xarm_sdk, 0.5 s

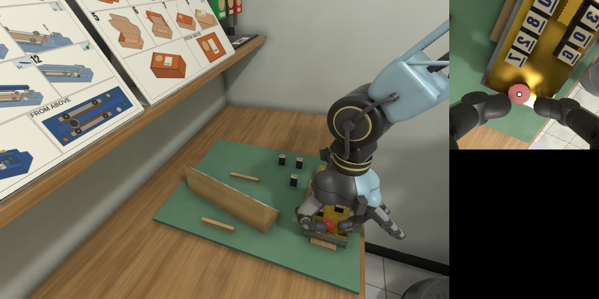R 647 200 54, 0 0 -100, -91 -42 0, 23, tips 0 -26 158, 30 125 157, 0 21 159, -30 122 159. Camera 696 589 511, 37 -74 -56, -91 -40 -8
arm.set_servo_cartesian([646.7, 199.5, 54.2, -179.8, -0.3, -65.3])
arm.set_gripper_position(131)
arm.move_thumb(0.0, -26.3, 157.6)
arm.move_index(30.3, 125.0, 156.6)
arm.move_middle(0.0, 20.5, 159.4)
arm.move_ring(-30.3, 122.4, 159.1)

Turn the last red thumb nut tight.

arm.set_servo_cartesian([651.6, 173.3, 54.2, -179.9, -0.2, -65.3])
arm.set_gripper_position(145)
arm.move_thumb(0.0, -24.7, 157.4)
arm.move_index(30.3, 124.9, 156.7)
arm.move_middle(0.0, 23.5, 159.3)
arm.move_ring(-30.3, 125.3, 156.4)
